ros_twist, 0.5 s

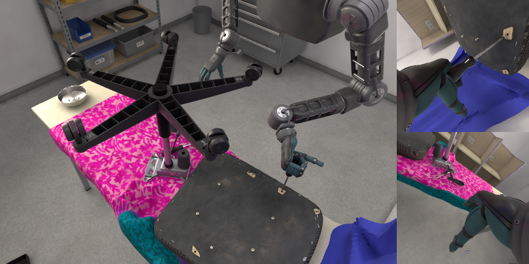R 162 -282 137, 0 0 -100, 100 0 0, 96, tips 15 -12 123, 21 106 124, 4 106 125, -13 107 122. L 312 416 236, -24 95 -21, -96 -19 22, 19, tips -2 0 123, 20 -35 72, 6 -33 71, -8 -29 67. Base. Camera 940 666 1023, -41 -57 -71, -81 59 0

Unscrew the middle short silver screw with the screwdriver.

right_twist: {linear: {x: 0.000, y: 0.000, z: 0.000}, angular: {x: 0.00, y: 0.00, z: 0.00}}
right_gripper: {position: 0.096}
right_thumb: {thumb_x: 0.000, thumb_y: 0.000, thumb_z: 0.000}
right_index: {index_x: 0.000, index_y: 0.000, index_z: 0.000}
right_middle: {middle_x: 0.000, middle_y: 0.000, middle_z: 0.000}
right_ring: {ring_x: 0.000, ring_y: 0.000, ring_z: 0.000}
left_twist: {linear: {x: 0.012, y: -0.006, z: 0.014}, angular: {x: 0.00, y: 0.00, z: -0.16}}
left_gripper: {position: 0.020}
left_thumb: {thumb_x: 0.000, thumb_y: 0.000, thumb_z: 0.000}
left_index: {index_x: 0.000, index_y: 0.000, index_z: 0.000}
left_middle: {middle_x: 0.000, middle_y: 0.000, middle_z: 0.000}
left_ring: {ring_x: 0.000, ring_y: 0.000, ring_z: 0.000}
cmd_vel: {linear: {x: 0.000, y: 0.000}, angular: {z: 0.000}}
